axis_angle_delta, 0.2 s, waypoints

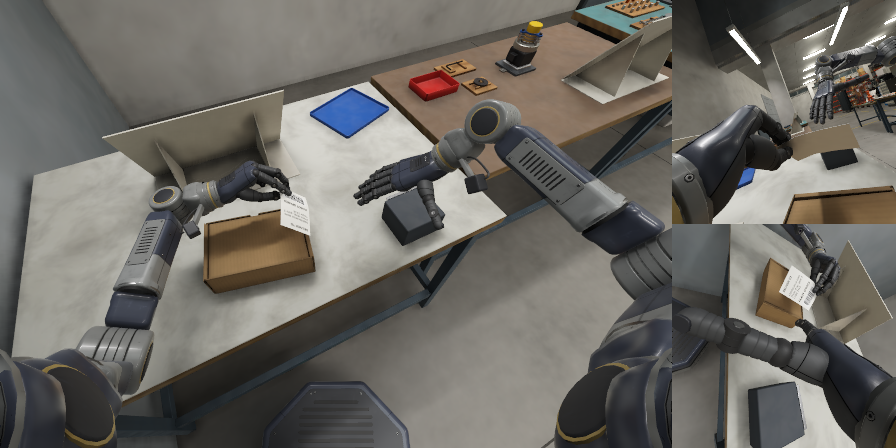R 503 -153 953, -2 -7 -100, 13 99 -7, 96, tips 122 2 32, 27 143 97, 4 154 102, -18 145 97, -40 123 85. L 545 117 959, 12 -84 -53, -37 45 -81, 0, tips 15 -41 124, 23 -51 126, 7 -53 124, -10 -43 56, -22 -42 51. Base. Head 0 55. Camera 106 0 1461, 57 0 -82, 0 -100 0

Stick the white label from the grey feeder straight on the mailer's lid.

right position: 1.5 3.8 -2.0; rotation: 0.00 -0.07 1.00 6.5; thumb: 0.0 -0.2 0.0; index: 0.0 0.0 0.0; middle: 0.0 0.0 0.0; ring: 0.0 0.0 0.0; little: 0.0 0.0 0.0
left position: -1.2 5.0 -0.3; rotation: -0.29 0.75 -0.59 3.4; thumb: 0.2 -1.1 -0.4; index: -0.2 0.8 -0.3; middle: -0.1 0.6 -0.3; ring: 0.0 0.0 0.0; little: 0.0 0.0 0.0
base: 0.0 0.0 0.0
head: -0.1 0.0
